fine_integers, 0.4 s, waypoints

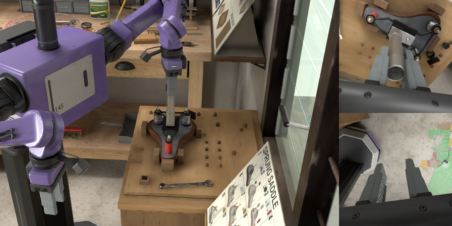R 409 -351 1038, 0 0 -100, 42 -91 0, 34. L 345 230 1056, 0 0 -100, -71 70 0, 25. Base. Camera 1085 -870 1793, -48 70 -53, 83 56 1
40885,-35083,103758,-30676,-6746,-58,3369,34483,22978,105644,12138,-28937,5,2479,0,0,0

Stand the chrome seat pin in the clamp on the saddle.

40877,-35088,103760,-30677,-6747,-60,3369,34519,23014,105369,12010,-28988,6,1351,0,-1,-2
